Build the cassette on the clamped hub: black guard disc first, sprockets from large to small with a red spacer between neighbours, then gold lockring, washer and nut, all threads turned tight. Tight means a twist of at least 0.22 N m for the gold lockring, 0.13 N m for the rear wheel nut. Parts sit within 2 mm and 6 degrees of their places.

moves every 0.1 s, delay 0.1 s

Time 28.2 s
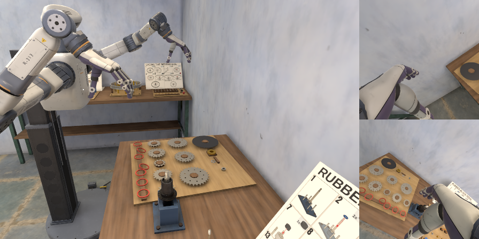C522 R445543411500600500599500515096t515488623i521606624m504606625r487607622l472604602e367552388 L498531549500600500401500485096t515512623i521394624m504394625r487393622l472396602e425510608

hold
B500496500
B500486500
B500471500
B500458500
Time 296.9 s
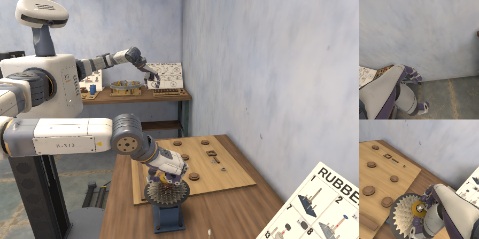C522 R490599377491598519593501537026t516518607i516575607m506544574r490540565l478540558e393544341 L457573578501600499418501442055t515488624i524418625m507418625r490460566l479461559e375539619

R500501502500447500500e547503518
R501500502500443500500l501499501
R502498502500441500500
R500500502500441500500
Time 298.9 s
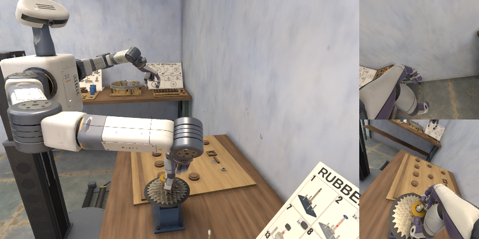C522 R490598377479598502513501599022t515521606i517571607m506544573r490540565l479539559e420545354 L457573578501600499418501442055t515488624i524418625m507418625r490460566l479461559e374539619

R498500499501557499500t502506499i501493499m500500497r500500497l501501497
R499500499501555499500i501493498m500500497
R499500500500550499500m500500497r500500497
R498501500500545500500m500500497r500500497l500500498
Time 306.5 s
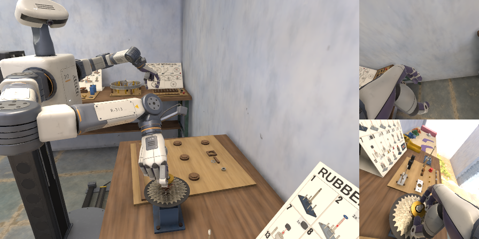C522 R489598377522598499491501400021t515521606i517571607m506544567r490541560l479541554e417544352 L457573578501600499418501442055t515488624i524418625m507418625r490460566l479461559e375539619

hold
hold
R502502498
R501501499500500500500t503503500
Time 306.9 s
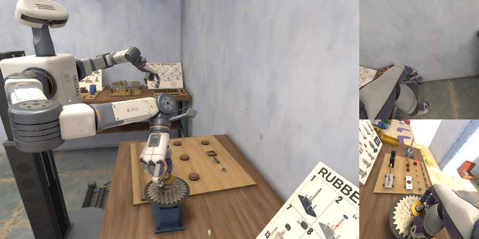C522 R490598377521598493466500406021t515521606i517571607m506544567r490541560l479541554e423545356 L457573578501600499418501442055t515488624i524418625m507418625r490460566l479461559e375539619

hold
hold
hold
R502502499500488502500i500497499
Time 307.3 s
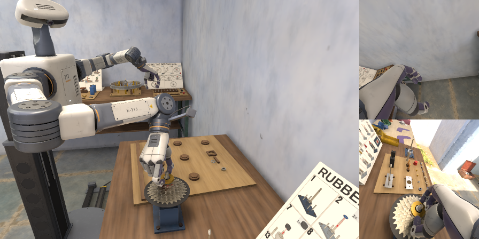C522 R489598377521597493466501406021t515521607i517571607m506544567r490541560l479541554e423545356 L457573578501600499418501442055t515488624i524418625m507418625r490460566l479461559e374539619

R502502498499475502500t501501500i500498500
R503502497499459501500t499499500i500501500
R503502497500449501500t499497500i500502500
R502502497500442501500t498497500i500503500
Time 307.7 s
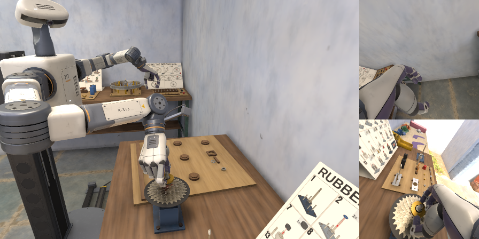C522 R490598377522598499495500400022t516521607i517572607m506544567r490541560l479541554e417545351 L457573578501600499418501442055t515488624i524418625m507418625r490460566l479461559e374539619

R501501498500441500500
R500499499500441500500t500499500
R500498500499443500500t500499500
R501499499500448499500t501500500m500500501r500500501l500500501
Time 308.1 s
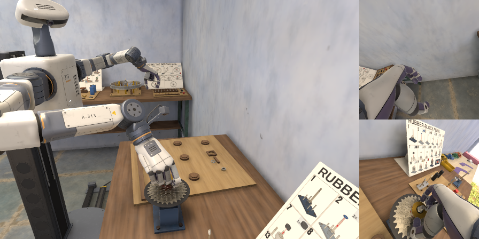C522 R490599377514598515568501426026t515518607i517575607m506544567r490541560l479541554e397544342 L457573578501600499418501442055t515488624i524418625m507418625r490460566l479461559e374539619

R501500499500454499500m500500504r500500502l500499502
R501500499500458499500t501501500m500500505l500498503
R501499499500459499500m500500505r500500502l500498503
R502499499501460499500r500500502
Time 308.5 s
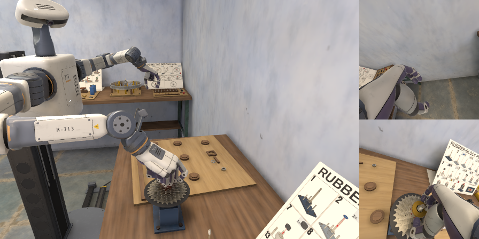C522 R490599378503598520598501482026t516518607i517575607m506543571r490541562l479540556e388543340 L457573578501600499418501442055t515488624i524418625m507418625r490460566l479461559e374539619

R502499499501461499500l500500502
R502500500500459500500m500500501r499500502e521500505
R502500501500456500500
R502499502500452500500r500500502
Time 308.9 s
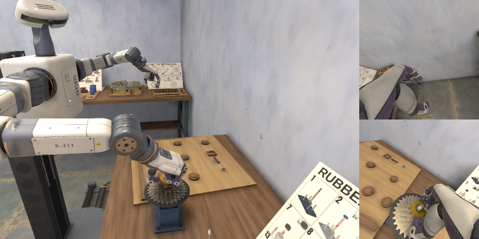C522 R490599377492598519593501536026t516518607i517575607m506543574r490541564l478539559e392544341 L457573578501600499418501442055t515488624i524418625m507418625r490460566l479461559e374539619

R501500502500447500500e546503518
R500500502500443500500r500499501
R501499501500441500500
R500500502500440500500
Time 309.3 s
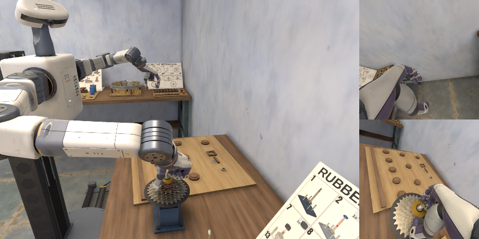C522 R490598377482598509548501588026t516518607i517575607m506543574r490541566l478539559e409545347 L457573578501600500418501442055t515488624i524418625m507418625r490460566l479461559e374539619

R500501502500441500500e553500542
R499500502500452501500
R500499501499472501500
hold
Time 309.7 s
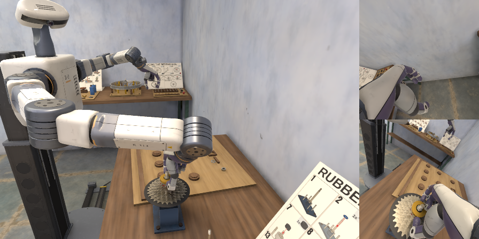C522 R490598378481598496474499597026t516518607i517575607m506543574r490540566l478539559e430545361 L457573578501600500418501442055t515488624i524418625m507418625r490460566l479461559e375539619

R499500498
hold
hold
hold
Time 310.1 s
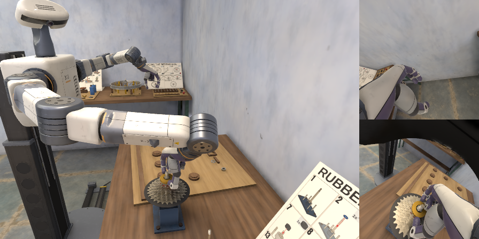C522 R490598377481598493465500594026t516518607i517575607m506543574r490540566l478539559e432545363 L457573578501600499418501442055t515488624i524418625m507418625r490460566l479461559e375539619

R500500500500502500500t501505500i500495500
R500500500500505500500
R500501499500512500500
R500501499500522500500i500501500
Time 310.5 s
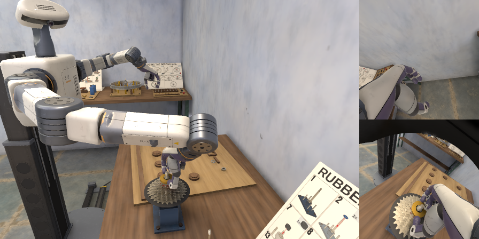C522 R490598377480598494468500595021t517522607i517572608m506543574r490540566l478539559e431545363 L457573578501600499418501442055t515488624i524418625m507418625r490460566l479461559e375539619

R500501499500537500500t500498499i500498499
R500501498500550500500t500500499i500496499m500500498r500501498l501500499e455498464
R499500498500557500500t501502499i501495499m500500497r500500497l501501497
R499500498500557499500t501504499i501494499m500500497
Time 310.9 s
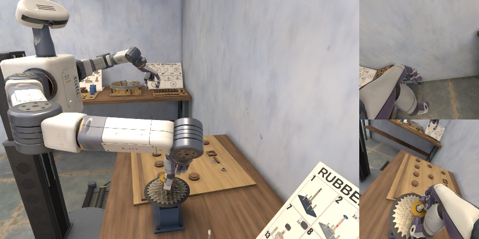C522 R490599378479598502513501599022t516521606i517571607m506543574r490540566l478539559e420546354 L457573578501600499418500442055t515488624i524418625m507418625r490460566l479461559e374539619

R499500498501544499500t501505499m500500497r500500497
R499500499501529499500i501493498m500500497r500500497l500500498
R499500500501520500500m500500497l500500498
R499500500500518500500m500500497r500500497l500501498
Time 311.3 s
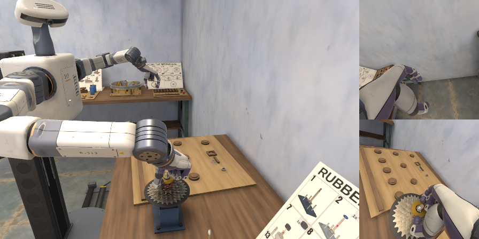C522 R490598377485598514568500574021t516522606i517572608m506543570r490540562l479540556e403544344 L457573578501600499418501442055t515488624i524418625m507418625r490460566l479461559e374539619

R499500500500518500500m500500497l501501498
R499500500500518499500i501492497m500500497r500501497l501501498
R499501500500522499500
R499501500500530500500m500501497r500501498l500501498
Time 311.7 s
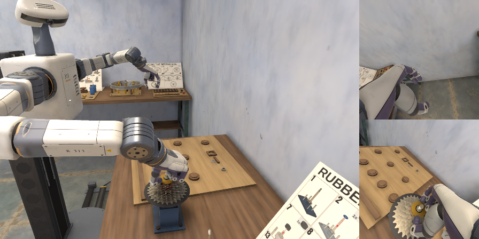C522 R490598377489598517584500555021t516522606i517571608m506544566r490540559l479541553e396544342 L457573578501600499418501442055t515488624i524418625m507418625r490460566l479461559e374539619

R499501500500536501500
R498501500500539500500
R498501500500540500500m500501499r500501499l500500499
R499501501500539500500
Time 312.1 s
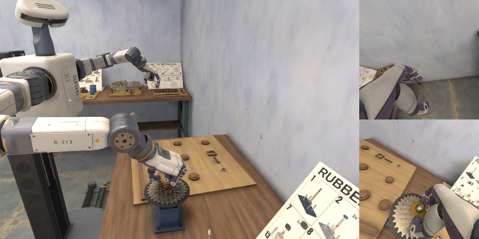C522 R490598377497598521599501512022t517521607i517571608m506544563r490541557l479542551e389543340 L457573578501600499418501442055t515488624i524418625m507418625r490460566l479461559e374539619

R499501501500541500500
R499501501499543500500r499501499
R499501501499547500500
R500501501499552500500
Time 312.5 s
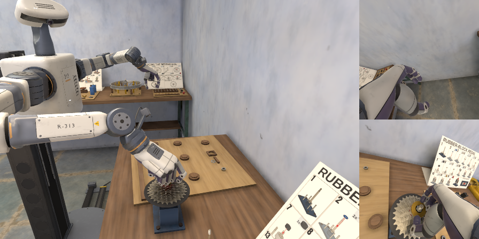C522 R490598377509598519590500457022t517521607i517571608m506545563r490542556l478542551e389543340 L457573578501600499418501442055t515488624i524418625m507418625r490460566l479461559e374539619

R500501501500556500500e548500516
R500501502500558500500
R501501501499559501500
R501501501499560501500e556502532
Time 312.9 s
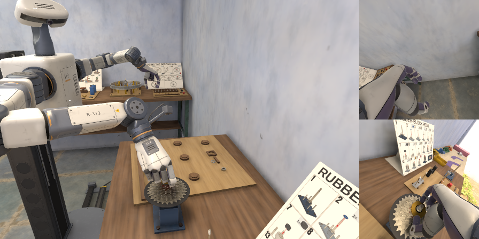C522 R490598377520598509538501408022t517521607i517571608m506545563r489543556l478542551e405543345 L457573578501600499418501442055t515488624i524418625m507418625r490460566l479461559e374539619

R501501501499556502500
R501501501499537502500
R501501500499516501500
hold
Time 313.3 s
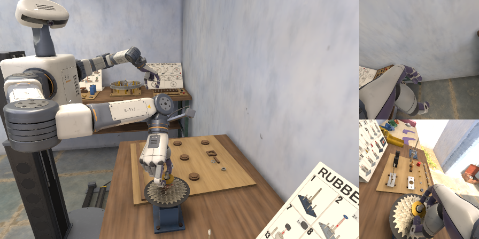C522 R490598377520598494469500405022t516521607i517571608m506545563r489543556l478542551e423545355 L457573578501600499418501442055t515488624i524418625m507418625r490460566l479461559e375539619

R501501499
hold
R501501499500494501500t501503499i501496499
R501501499500483501500t500499500i500499500
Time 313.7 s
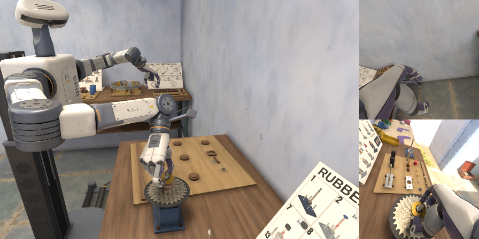C522 R490598377521598493466500406022t516521607i517571608m506545563r489543556l478542551e423545356 L457573578501600499418501442055t515488624i524418625m507418625r490460566l479461559e375539619

R501501498500468501500t500498500i500502500
R501501498500454501500t498496500i499504500
R500500498500445501500
R500499499500441500500t499498500
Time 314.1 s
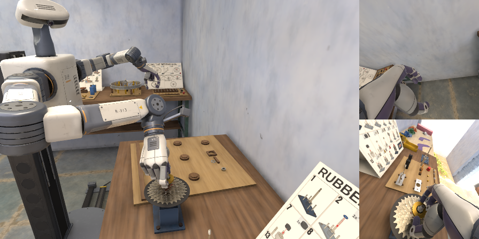C522 R490599377520598503514500401026t516519607i516573608m506545563r489543556l478542551e410544347 L457573578501600499418501442055t515488624i524418625m507418625r490460566l479461559e374539619

R500499499500441499500
R500500499500442499500t501500500i500501500m500499504r500498502l500499501
R501500499500446499500t501501500m500499506r500498506l501498505
R501499499500452500500r500500505l500499504
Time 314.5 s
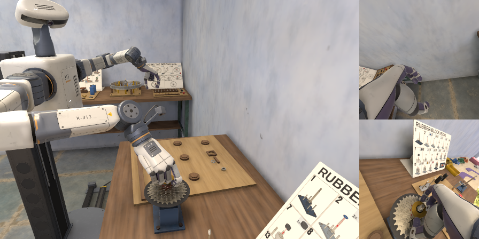C522 R490599377513598515575500433028t516517607i516575608m506545563r490542556l478541551e395544341 L457573578501600499418501442055t515488624i524418625m507418625r490460566l479461559e374539619

R502499499500456500500m500500506r500500504l500500505
R502499500501459499500m500500505l500499504
R502500499501460499500m500499505r500500502l501499504
R501499499501461500500r500500502
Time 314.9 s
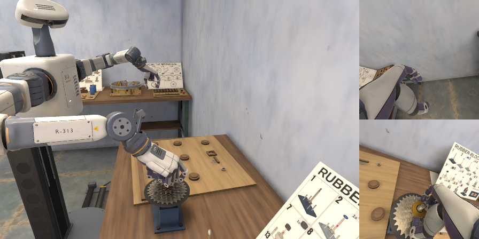C522 R490599378501598520599501490027t516518607i516576608m506544571r490541562l478540557e388543340 L457573578501600499418501442055t515488624i524418625m507418625r490460566l479461559e374539619

R502499500500460500500r500500502e517499503
R502500501501458500500r500500502
R502500501501455499500r500500502
R501500501500450500500e542503515
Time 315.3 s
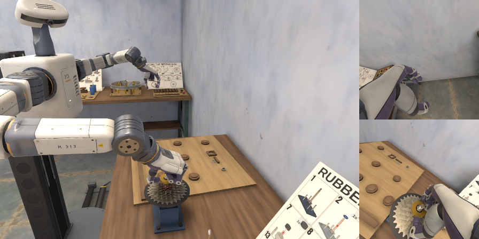C522 R490599377490598518590501543026t516518607i516576608m506543574r490541564l479539559e394543341 L457573578501600499418501442055t515488624i524418625m507418625r490460566l479461559e374539619

R501500501500445500500r500499501
R501499502500441500500
R500500502500441500500e557502535
R500500502500441500500
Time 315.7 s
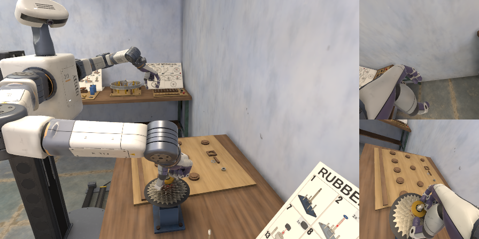C522 R490599377481598508538500592026t516518607i516576608m506543574r490540566l479539559e413545349 L457573578501600499418501442055t515488624i524418625m507418625r490460566l479461559e374539619

R500499501499444500500
R500500502499461501500
R499500501499482501500
R499500499
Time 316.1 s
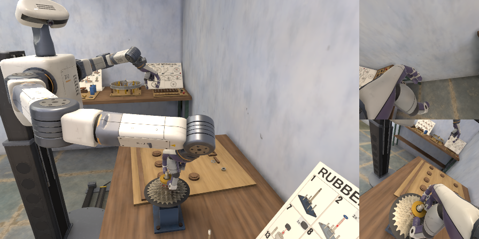C522 R490599378481598494469500595026t516518607i516576608m506543574r490540566l479539559e431546362 L457573578501600499418501442055t515488624i524418625m507418625r490460566l479461559e375539619

hold
hold
hold
R500500500499502500500t501505500i501495500
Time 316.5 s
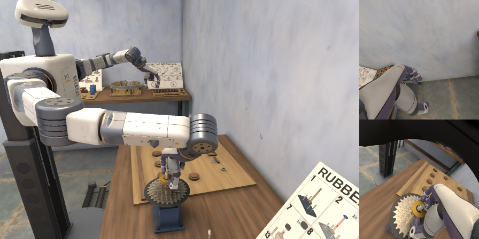C522 R490598377481598493465500594026t516518607i516576608m506543574r490540566l479539559e432546363 L457573578501600499418501442055t515488624i524418625m507418625r490460566l479461559e375539619

R500500499500505500500
R500500499500513500500i500495500
R500501499500522500500t500499499i500499499e484498484
R500501498500537500500t500501499i500497498m500500499r500500499l500500499
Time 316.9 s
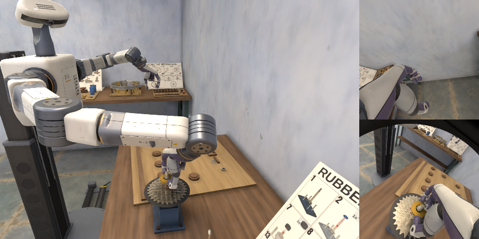C522 R490598377480598494473500596022t516521607i517573608m506543574r490540566l479539559e430546362 L457573578501600499418501442055t515488624i524418625m507418625r490460566l479461559e374539619

R500501498500550500500t500504499i501494498m500500497r500500497l501500497
R499500497500557500500t501505499
R499499498501556499500t501506499i501494499m500500497r500500497
R499499499501544499500i501494498m500500497r500500497l501500498
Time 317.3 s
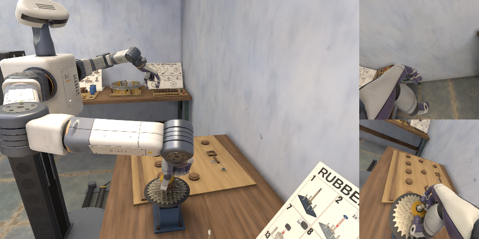C522 R490599377480598506533501595020t516522606i517571607m506543571r490540563l479539557e415545350 L457573578501600499418501442055t515488624i524418625m507418625r490460566l479461559e374539619

R500499499501529499500i501493498m500500497l500500498
R500500500501521499500m500500497r500500497l500500498
R500500500500518499500m500500497r500501497l500500498
R500500500500518499500m500500497l500501498
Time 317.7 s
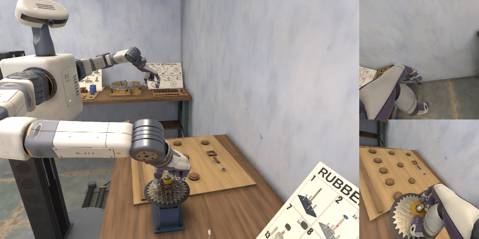C522 R490599377485598515572500569020t516522606i517571608m506543568r490540560l479539555e401544343 L457573578501600499418501442055t515488624i524418625m507418625r490460566l479461559e374539619

R500500500500517500500
R500500500500522500500m500501497r500501498l500501498
R499501499500530500500
R499501499500537500500
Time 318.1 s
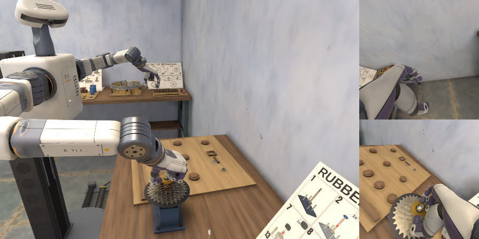C522 R490599377490598518588501548020t516522606i517570608m506544565r490541558l478540553e395544341 L457573578501600499418501442055t515488624i524418625m507418625r490460566l479461559e374539619

R499501500500540500500m500501499r500501499l500501499
R499501500500540500500
R499501500501539500500
R499501501501541500500r499501499
